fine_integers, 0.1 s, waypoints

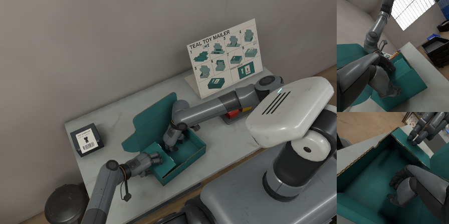R 517 -23 23, 6 -30 -95, -15 94 -30, 22, tips 16 27 123, 25 65 124, 6 66 125, -13 40 67. L 445 133 88, 9 -47 -88, -14 87 -48, 49, tips 16 -15 123, 26 -79 125, 6 -82 125, -13 -40 67. Base. Camera -31 251 1074, 56 -25 -79, -48 -87 -7
51697,-2331,2298,-2488,30587,-4759,2218,1627,2711,12300,2521,6543,12371,560,6615,12457,-1308,4009,6710,44473,13306,8800,-2506,29808,-7574,4934,1636,-1459,12324,2646,-7885,12461,560,-8201,12509,-1311,-4021,6653,0,0,0

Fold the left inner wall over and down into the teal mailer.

51349,-2984,800,-2667,29851,-4770,3843,1635,2709,12302,2825,9568,12544,560,6587,12500,-1314,3948,6693,44976,12961,7832,-2537,30198,-6289,4819,1650,-1469,12326,2654,-7868,12454,560,-7998,12505,-1315,-4023,6631,-2,1,-4
